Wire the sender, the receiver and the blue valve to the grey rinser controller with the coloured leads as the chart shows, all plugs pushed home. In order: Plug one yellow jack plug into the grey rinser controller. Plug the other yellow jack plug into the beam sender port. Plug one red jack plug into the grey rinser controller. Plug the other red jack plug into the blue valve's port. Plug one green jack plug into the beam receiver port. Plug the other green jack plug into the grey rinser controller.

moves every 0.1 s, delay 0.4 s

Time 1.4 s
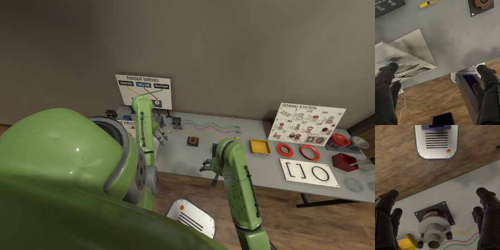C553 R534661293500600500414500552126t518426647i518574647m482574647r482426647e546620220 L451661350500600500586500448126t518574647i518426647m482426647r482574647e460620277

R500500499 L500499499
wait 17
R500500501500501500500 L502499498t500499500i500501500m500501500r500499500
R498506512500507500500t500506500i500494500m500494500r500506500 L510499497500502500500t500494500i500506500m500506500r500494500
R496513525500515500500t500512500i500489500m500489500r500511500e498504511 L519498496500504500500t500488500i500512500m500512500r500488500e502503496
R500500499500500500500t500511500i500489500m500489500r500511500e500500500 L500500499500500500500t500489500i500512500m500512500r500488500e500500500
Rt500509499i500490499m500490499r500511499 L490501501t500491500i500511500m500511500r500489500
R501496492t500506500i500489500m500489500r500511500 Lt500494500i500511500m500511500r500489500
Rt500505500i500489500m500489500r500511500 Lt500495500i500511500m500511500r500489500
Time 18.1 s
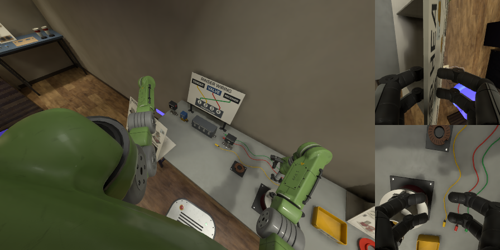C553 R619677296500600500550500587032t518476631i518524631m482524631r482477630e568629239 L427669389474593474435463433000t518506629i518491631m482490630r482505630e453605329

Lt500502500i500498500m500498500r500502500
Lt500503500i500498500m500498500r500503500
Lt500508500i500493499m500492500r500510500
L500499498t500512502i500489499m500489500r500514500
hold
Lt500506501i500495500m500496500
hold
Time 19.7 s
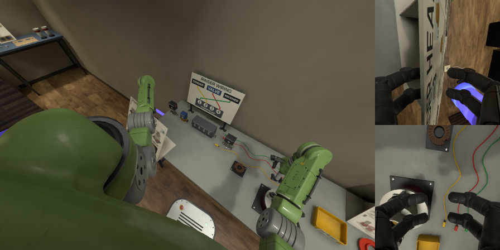C553 R619677296500600500550500587032t518476631i518524631m482524631r482477630e568629239 L428668390477594476434467432030t518523631i518477630m482477631r482523630e453605329

L537481482509498490500t500501500i500503500m500504500r500496500
L547493476504498494500t500499500i500503500m500503500r500497500
L553502473501497498500t500499500i500504499m500504499r500496499
L554506472t500501500i500500501m500501500r500500501e521509474
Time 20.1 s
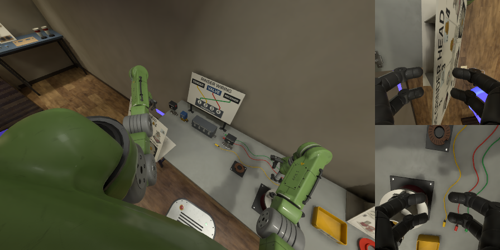C553 R619677296500600500550500587032t518476631i518524631m482524631r482477630e568629239 L435653393494600495430492429039t518527631i518472630m482471631r482528631e452601322

R500500500e501500501 L553506472499497499500t500501500i500501500m500502500r500499500e518516478
L553506472t500500501i500499501m500499501r500501501
L553507472499497499500t500498500
L552507472
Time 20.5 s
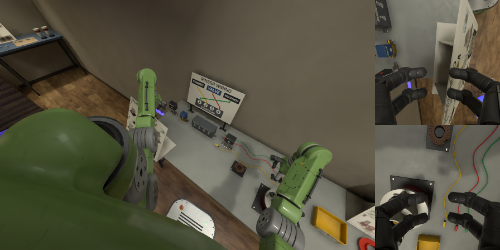C553 R619677296500600500550500587032t518476631i518524631m482524631r482477630e568629240 L456650383501600502433502426031t518524630i518477629m482477630r482523630e458603308

R499499498500501500500 L552507472498497499500
L553508472499497499500
L553510472499498500500
R499500500 L553511472499498500500
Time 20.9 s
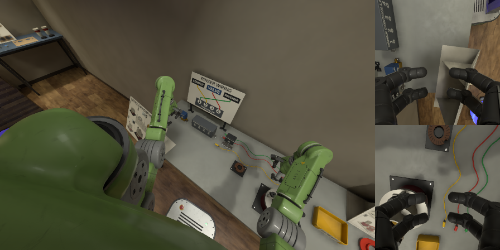C553 R619676297500600500550500587032t518476631i518524631m482524631r482477630e568628240 L478652371501600502436502423032t518524631i518476630m482477630r482523630e465607297

L552512473499497499500
L551514473499497499500
L551515473500497499500
L551515473500497499500
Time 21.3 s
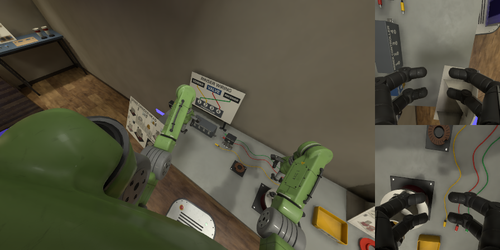C553 R618676297500600500551500586032t518476631i518524631m482524631r482477630e568628240 L501656359500600501438501421031t518524630i518476630m482477630r482523631e470609290

L551515473
L551516473500498499500
L551516473500497499500
L551516473500497499500
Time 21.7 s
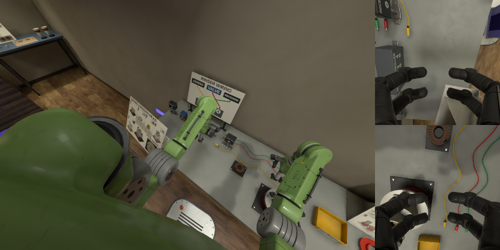C553 R618676297500600500551500586032t518476631i518524631m482524631r482477630e568628240 L524662347500600501442501419031t518524630i518476630m482477630r482523631e475610286

L550515474500498499500
L548514474500498499500
R498499500 L543512477500498499500
L533510482500498498500
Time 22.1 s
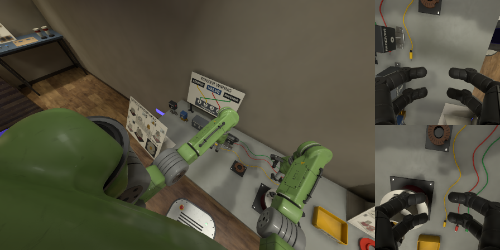C553 R618676297500600500551500586032t518476631i518524631m482524631r482477630e567628240 L546669336500600501445501416031t518524630i518476630m482477630r482523631e484610286

L521506488
L508503494
L501500498
hold
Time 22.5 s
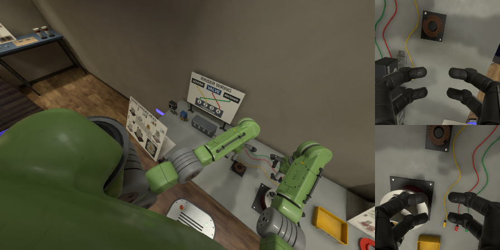C553 R618676297500600500551500586032t518476631i518524631m482524631r482477630e567628240 L565675325500600501448501415031t518524630i518476630m482477630r482523631e496610287

L499499500500500500500
hold
hold
hold
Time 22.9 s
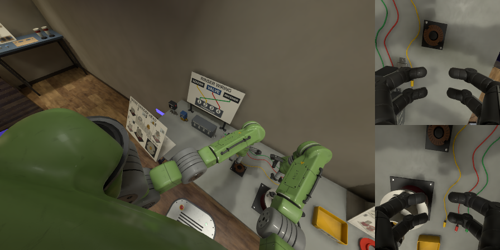C553 R618676297500600500551500586032t518476631i518524631m482524631r482477630e567628240 L569676323501600501448501414031t518524630i518476630m482477630r482523631e499610287

hold
R498498499 L497500500
hold
R498499499
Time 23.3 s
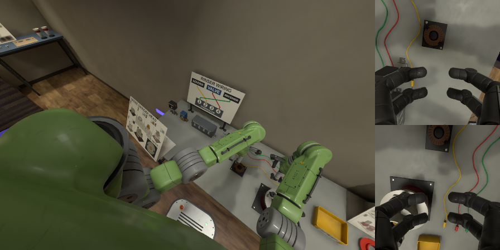C553 R618676297500600500551500586032t518476631i518524631m482524631r482477630e567628240 L569676323501600501448501414031t518524630i518476630m482477630r482523631e500610287

R498499499
hold
hold
B504495496
B512484488
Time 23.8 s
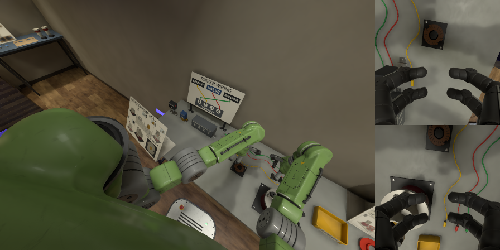C553 R618676297500600500551500586032t518476631i518524631m482524631r482477630e567628240 L569676323501600501448501414031t518524630i518476630m482477630r482523631e500610287

B521472480
B528462474
B532457470
B531457469
B527462473
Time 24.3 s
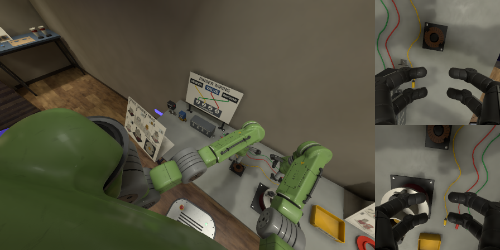C553 R619675297501600500551500586032t518476631i518524631m482524631r482477630e570628240 L571676323502600501448502414031t518524630i518476630m482477630r482523631e503610287

B521471480
B512484488
hold
hold
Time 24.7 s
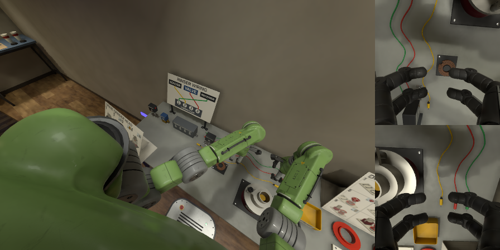C553 R617677296499600500551500586032t518476631i518524631m482524631r482477630e566628240 L569677323501600501448501414031t518524630i518476630m482477630r482523631e498610286

hold
hold
hold
hold
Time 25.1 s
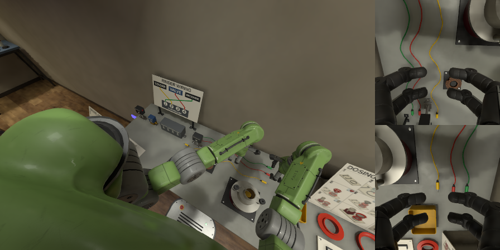C553 R615676297499600500551500586032t518476631i518524631m482524631r482477630e563628240 L567676323500600501448501414031t518524630i518476630m482477630r482523631e495610287

hold
hold
hold
hold
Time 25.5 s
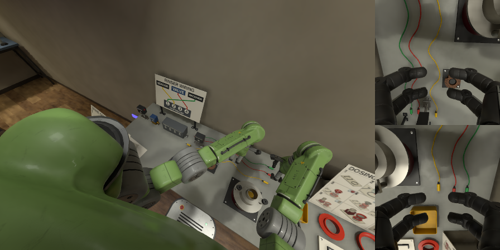C553 R618676297500600500551500586032t518476631i518524631m482524631r482477630e568628240 L570676323501600501448501414031t518524630i518476630m482477630r482523631e501610287

R498515500
R499533500
R499546501
R498554501500501499500
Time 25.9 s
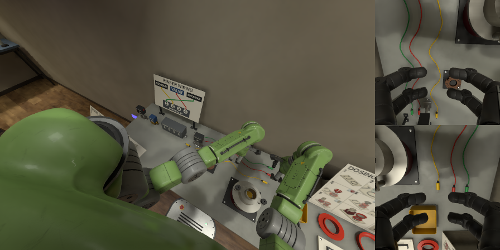C553 R617676297500600500551500586032t518476631i518524631m482524631r482477630e566628240 L569676323501600501448501414031t518524630i518476630m482477630r482523631e499610287

R497556500
R496552499
R497542499
R498531499
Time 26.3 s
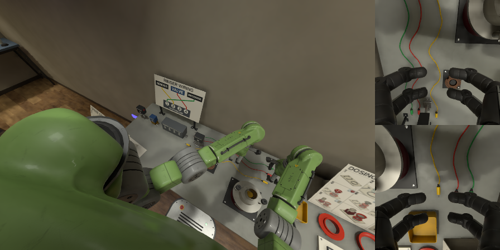C553 R617689297499600500551501586032t518476631i518524631m482524631r482477630e566633240 L569676323501600501448501414031t518524630i518476630m482477630r482523631e500610287

R499516499
hold
hold
hold
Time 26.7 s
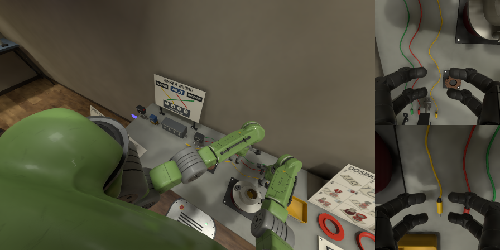C553 R616711297500600499551501586032t518476631i518524631m482524631r482477630e566638240 L569676323501600501448501414031t518524630i518476630m482477630r482523631e499610287

R499499500
hold
R500500500
R501502500
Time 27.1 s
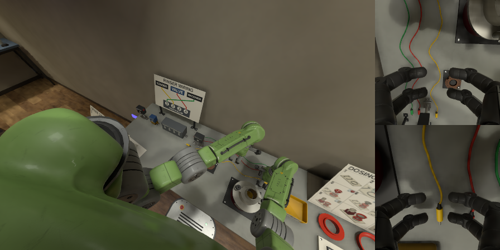C553 R616715297500600500552500586032t518476631i518524631m482524631r482477630e566639240 L569676323501600501448501414031t518524630i518476630m482477630r482523631e499610287

R501503500
R501503500
R500503500
R500504500
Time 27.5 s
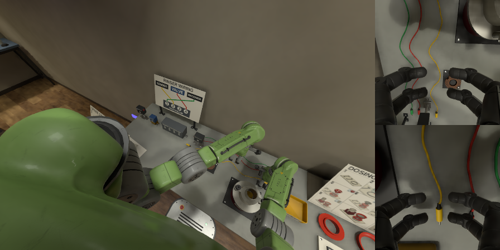C553 R617716297500600500551500586032t518476631i518524631m482524631r482477630e566639240 L569676323501600501448501414031t518524630i518476630m482477630r482523631e500610287

R499504500
R499504499
R499505499
R499505499
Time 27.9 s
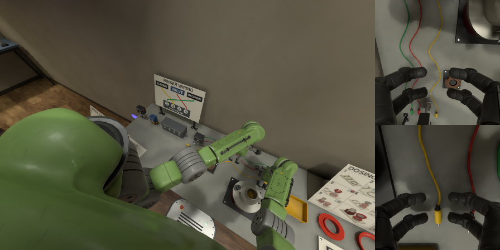C553 R618718297500600500551500586032t518476631i518524631m482524631r482477630e567639241 L569676323501600501448501414031t518524630i518476630m482477630r482523631e499610287

R499504500
R499504500
R498504499
R499499499
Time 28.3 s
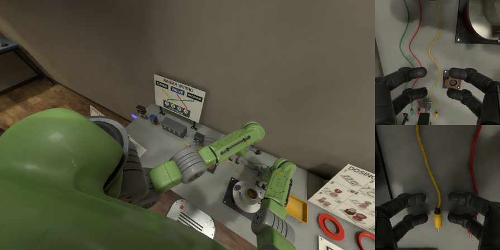C553 R618720297500600500552500586032t518476631i518524631m482524631r482477630e567639241 L569676323501600501448501414031t518524630i518476630m482477630r482523631e499610287

hold
hold
hold
hold
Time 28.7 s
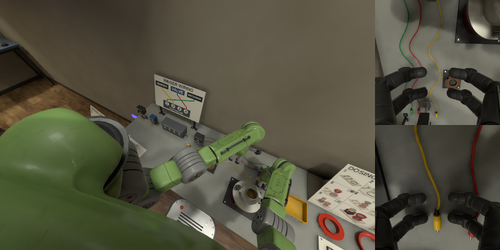C553 R618721298501600500551500586031t518476630i518523630m482524630r482477630e568639242 L569676323501600501448501414031t518524630i518476630m482477630r482523631e500610287

hold
R498500499
R498501499t500505500i500498500m500498500r500503500
Rt500507500i500495500m500495500r500505500
hold
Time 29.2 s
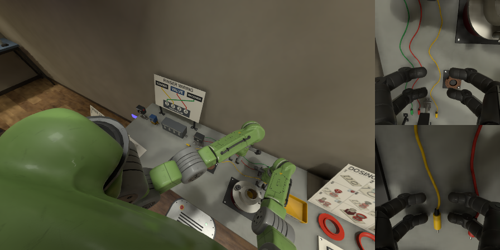C553 R618721297500600500551500586032t518476630i518524630m482524630r482476630e568639241 L569676323501600501448501414031t518524630i518476630m482477630r482523631e499610287

Ri500496500m500495500r500505500
R499501500i500496500m500496500r500504500
Rt500501501i500496501m500496501r500504501
R499501499t500502501i500496501m500496501r500504501
Rt500503501i500496501m500496501r500504501
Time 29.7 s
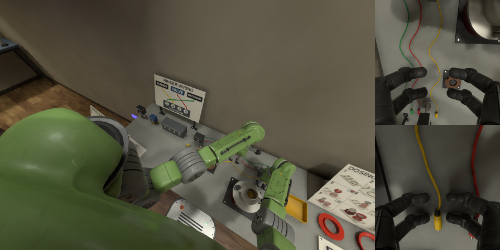C553 R618721297500600500551500586022t518482630i518520630m482520630r482480630e568639241 L569676323501600501448501414031t518524630i518476630m482477630r482523631e500610287

Rt500503500i500495500m500495500r500505500
Rt500503500i500495500m500495500r500505500
Rt500504500i500495500m500500499r500500499
Ri500495500
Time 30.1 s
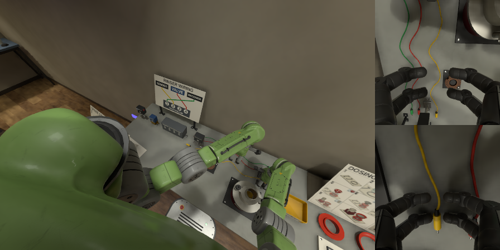C553 R618721298500600500551500586016t518484630i518516630m482516631r482485631e568639242 L569676323501600501448501414031t518524630i518476630m482477630r482523631e500610287

Rt500504500i500495500
Rt500503500i500495500
Rt500503500i500495500
Rt500504500i500495500
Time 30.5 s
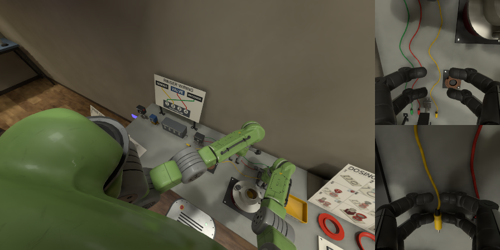C553 R618721298501600500551500586007t518488631i518511631m482513631r482487631e568639242 L569676323501600501448501414031t518524630i518476630m482477630r482523631e500610287

Ri500495500
Rt500501499i500497498m500498499r500502499
Rt500505496i500491494m500492496r500508496
Rt500508494i500486491m500487493r500513493
